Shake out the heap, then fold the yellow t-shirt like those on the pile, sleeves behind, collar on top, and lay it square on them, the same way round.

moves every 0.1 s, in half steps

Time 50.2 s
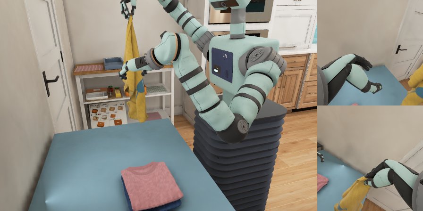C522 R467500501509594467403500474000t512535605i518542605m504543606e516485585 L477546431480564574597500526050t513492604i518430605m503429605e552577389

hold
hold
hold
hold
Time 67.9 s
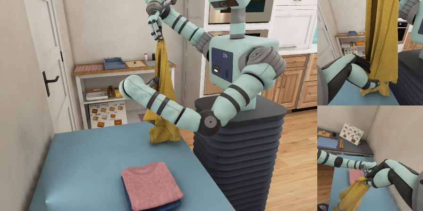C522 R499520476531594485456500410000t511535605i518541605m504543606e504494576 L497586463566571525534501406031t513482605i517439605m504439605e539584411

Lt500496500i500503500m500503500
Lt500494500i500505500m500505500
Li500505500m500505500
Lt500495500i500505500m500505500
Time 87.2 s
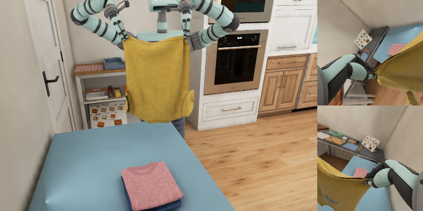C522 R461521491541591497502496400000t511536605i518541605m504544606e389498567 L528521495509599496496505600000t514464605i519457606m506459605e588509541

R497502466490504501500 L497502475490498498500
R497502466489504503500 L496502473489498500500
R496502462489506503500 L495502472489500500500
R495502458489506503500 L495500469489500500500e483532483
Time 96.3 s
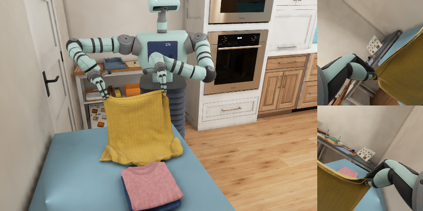C522 R438582474541583462515453413000t510536605i518540605m504544606e376538568 L503582492516588455485547587000t514464605i518457606m506460605e564575539

R498512516e497516506 L497512514
Re500504500
hold
hold
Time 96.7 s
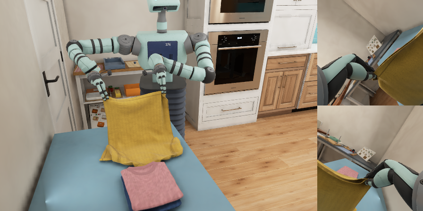C522 R438583474541583462515453413000t510536605i518540605m504544606e375540570 L502583493516588456485547587000t514464605i518457606m506460605e563577540

hold
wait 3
L503498503
hold
hold
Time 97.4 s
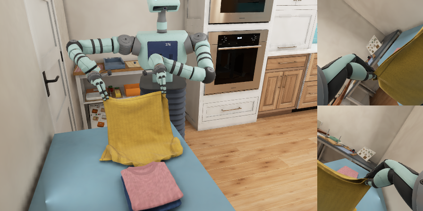C522 R438583474541583462515453413000t510536605i518540605m504544606e375540570 L502584493516588456485547587000t514464605i518457606m506460605e563577540

hold
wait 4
R500508514501498501500e496514510 L500508514
R497520525 L494520525500498500500
R494524531500498500500 L493524530
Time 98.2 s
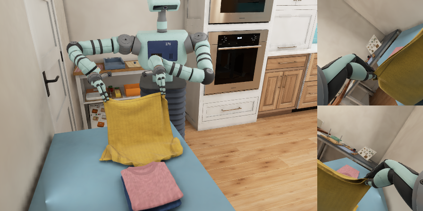C522 R437587478541583463516453413000t510536605i518540605m504544606e374543572 L501587496517588456484547587000t514464605i518457606m506460605e562579542

R493528532e491528523 L494528531
R493528532501498499500e491532525 L493528532
R493530532e490530530 L494530534503500500500
R491534537501496501500e493530530 L493534538
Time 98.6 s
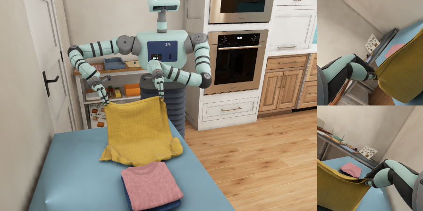C522 R435594485542583464517454413000t510536605i518540605m504544606e372549578 L499594503517589457484546587000t514464605i518457606m506460605e560586546

R491536540501496501500e493530532 L490536541501498501500
R490538544501496501500e494530534 L488540542
R490542547503494500500e494528537 L488542545503498500500
R490544547503494500500e494524537 L490544547e484540541
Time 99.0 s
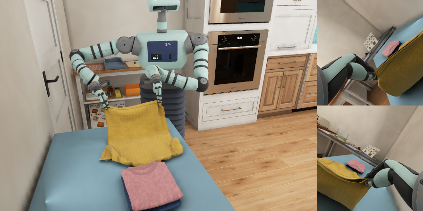C522 R432602493543584467520455413000t510536605i518540605m504544606e370556586 L497602512517589458483545588000t514464605i518457606m506460605e558594553

R488546548501494501500e495520535 L488546548503498500500e483546551
R487546549501494501500 L487548549504498501500e483542554
R487546549503494500500 L490546549e485536551
R488546551 L488548551500498500500e487532549
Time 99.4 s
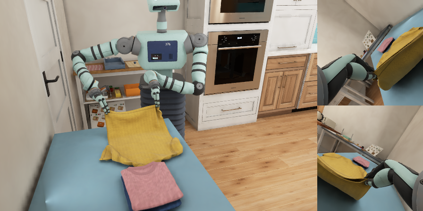C522 R429613503544585470524457413000t510536604i518540605m504544606e369559594 L494613522517590460482543588000t514464605i518457606m506460605e555603565

R488546551500498500500 L487548549e485530548
R488544548497498500500 L488544548497498500500e487526547
R488542545494500500500 L490542547496496499500e487524547
R490540544493500499500 L488540545494498500500e485520545
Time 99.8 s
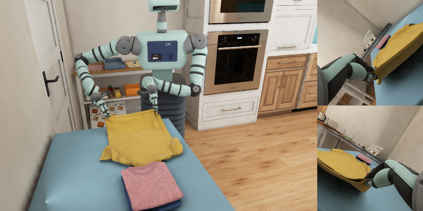C522 R426624514544584469525455414000t510536604i518540605m504544606e370565604 L491624533519589458480545587000t514464605i518457606m506460605e552609576

R491538542494500497500 L490538541494498500500
R493536538494500500500e507518527 L491536537493498499500
R493534535493500499500e507516524 L491534534493498499500
R491532531492500497500 L494532531493498499500
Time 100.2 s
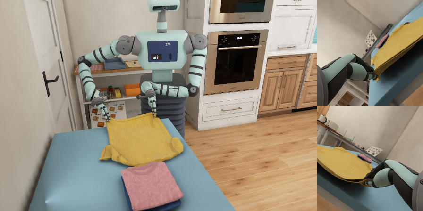C522 R424634523546581464524449417000t510536604i518540605m504544606e372570612 L488634541521586453479551584000t514464605i518457606m506460605e550612583

R494530528492500497500 L494530528493498499500
R496528527490500498500 L493528527490500498500
R496526524490500498500 L496526524489500497500
R497514514493500499500 L500516514493500499500
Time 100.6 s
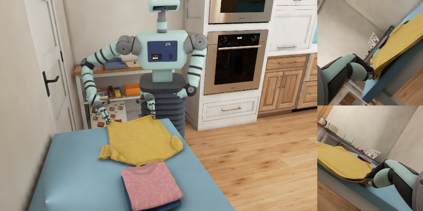C522 R422640528547577458523443421000t510536605i518540605m504544606e374575616 L487640546523582447480557579000t514464605i518457606m506460605e547613588

R500504506
L501498501
R503496500
hold
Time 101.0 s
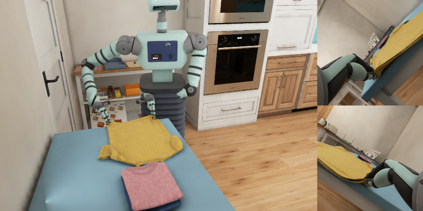C522 R422640528547577458523443421000t510536605i518540605m504544606e375575617 L487641547522582447480557580000t514464605i518457606m506460605e547613588

hold
R500496500
L503498500
R501496499
hold
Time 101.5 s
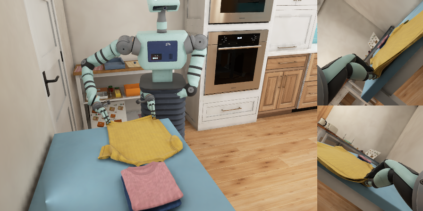C522 R422640528547577458523443421000t510536605i518540605m504544606e374575617 L487641546522582447480557580000t514464605i518457606m506460605e547613588

hold
hold
R501498501t505524488i498487493m500492495 Lt502475488i498516492m498506496
Rt503502498i500507501m499509500 Lt500498498i500495501m498492501
Rt503474501i501530502m500528500 Lt500522501i501472502m498472502
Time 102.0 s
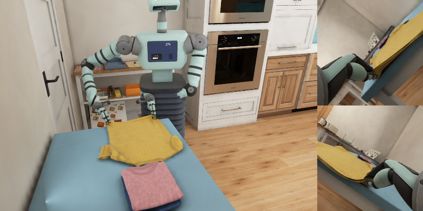C522 R422640528547577458523443421000t510535604i518544606m503549606e375575616 L487641546522582447480557580000t513464605i518453607m505456605e548613588

Rt503464501i500537501m501530500 Lt500534500i500469500m499464501
Rt502467500i499530499m501523499 Lt500532499m498472499
Rt500483499i499513498m500511499 Lt499520498i499486497
Rt500494499 Lt499508499m499495499
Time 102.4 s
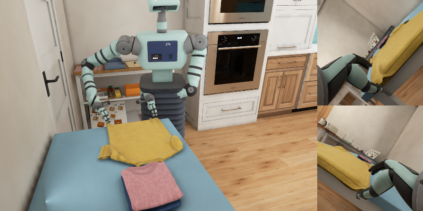C522 R422640528547577458523443421064t513501605i518578606m503577606e375575616 L487641546522582447480557580062t513498605i518424606m503423605e548613588

hold
Lt500501500i500499500
hold
hold
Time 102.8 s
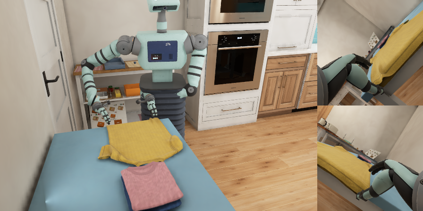C522 R422640528547577458523443421065t513500605i518578605m503578606e375575616 L487641546522582447480557580065t513499605i518422605m503422605e548613588

hold
hold
hold
hold
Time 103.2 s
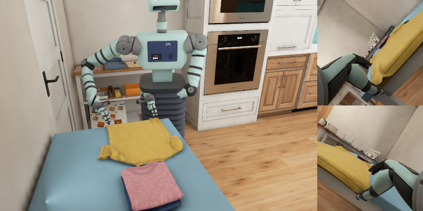C522 R422640528547577458523443421065t513500605i518578605m503578606e375575616 L487641546522582447480557580065t513499605i518422605m503422605e547613588

hold
hold
hold
hold
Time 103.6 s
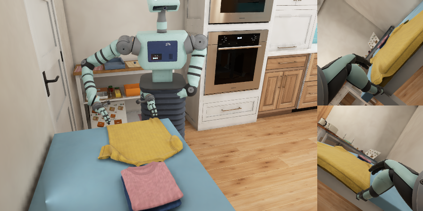C522 R422640528547577458523443421065t513500605i518578605m503578606e375575616 L487641546522582447480557580065t513499605i518422605m503422605e547613588

hold
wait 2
R501490504504500501500 L500492503504500501500
R500480508514502506500 L500480503514500503500
R501472510520502509500 L501472504521500504500
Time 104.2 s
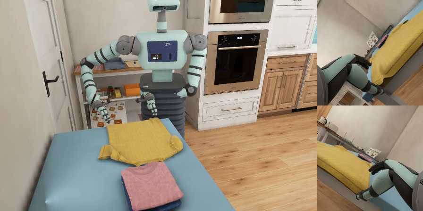C522 R422639528546580461523447418065t513500605i518578605m503578606e373573617 L487639547521585451479553582065t513499605i518422605m503422605e548614588

R504466507520502511500 L503466503521500507500
R506458500521504513500 L504458499521502507500
R509446492521510516500 L506448492524506507500
R511434483521514519500 L511436483524508507500e500496483
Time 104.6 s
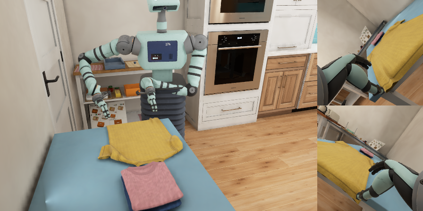C522 R422630528536590473524464410065t513500605i518578605m503578606e371566618 L487630547516593467479536591065t513499605i518422605m503422605e548614589

R516422473521514519500 L517424475523508509500e496490470
R522420465521514519500 L520422466521506507500e492486466
R524426459518512516500 L522428462518506507500e490484467
R524436456513512513500 L524436456513508504500e498484463
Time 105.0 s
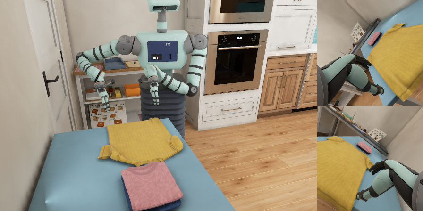C522 R426614521521597485518481404065t513500605i518578605m503578606e369563609 L491614540508598483483519597065t513499605i518422605m503422605e548611582

R527442456507512513500 L530442454507508504500e506484460
R532446458504510513500 L534448452504508504500
R533448456504510513500 L541450448504510504500
R537452455504510510500 L547454442503508503500e529480452
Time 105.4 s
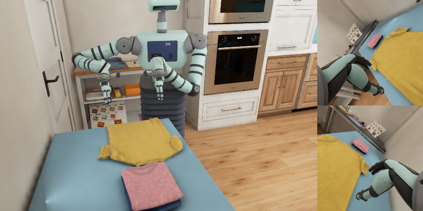C522 R431604512512599488512486402065t513500605i518578605m503578606e371562590 L497604530505599487488513598065t513499605i518422605m503422605e550608574

R540458452503508509500 L550458440503506503500e537474447
R540462452503506509500e526482415 L553462440503506503500e547470445
R539466454501506507500e526466418 L553468440501506501500e563462441
R537472458501506504500e528470428 L553474443501504501500e578450437
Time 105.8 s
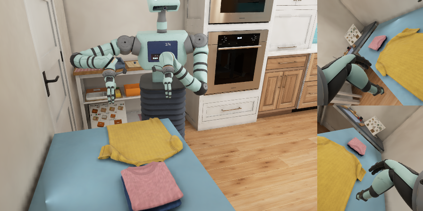C522 R440595500504599490506490401065t513500605i518578605m503578606e376558571 L509595514502599490494510599065t513499605i518422605m503422605e560601562

R536476459501504504500e530476437 L551478444501504501500e588440441
R534480461e532480444 L550480445e577446458
R534484464500502503500e530484451 L550484448500502503500
R531488466e533486454 L547490451
